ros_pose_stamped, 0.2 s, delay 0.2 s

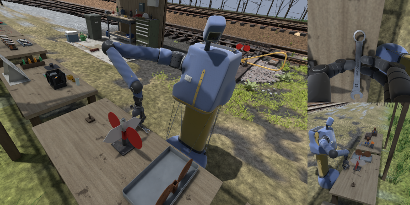R 515 -242 28, 1 0 -100, -100 -2 -1, 10, tips 0 -19 159, 15 14 160, -15 14 160. Base. Camera 1203 503 945, -63 -54 -56, -68 73 6
pose: {position: {x: 0.5145, y: -0.2423, z: 0.0282}, orientation: {x: -0.715, y: 0.699, z: -0.004, w: 0.004}}
gripper: {position: 0.0104}
thumb: {thumb_x: 0.0000, thumb_y: -0.0191, thumb_z: 0.1591}
index: {index_x: 0.0152, index_y: 0.0137, index_z: 0.1601}
middle: {middle_x: -0.0152, middle_y: 0.0139, middle_z: 0.1604}
base: {forward: 0.0000, left: 0.0000, turn_left: 0.000}

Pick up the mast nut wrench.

pose: {position: {x: 0.5135, y: -0.2432, z: 0.1255}, orientation: {x: -0.716, y: 0.698, z: -0.003, w: 0.004}}
gripper: {position: 0.0000}
thumb: {thumb_x: 0.0000, thumb_y: -0.0051, thumb_z: 0.1500}
index: {index_x: 0.0152, index_y: 0.0027, index_z: 0.1542}
middle: {middle_x: -0.0152, middle_y: 0.0030, middle_z: 0.1544}
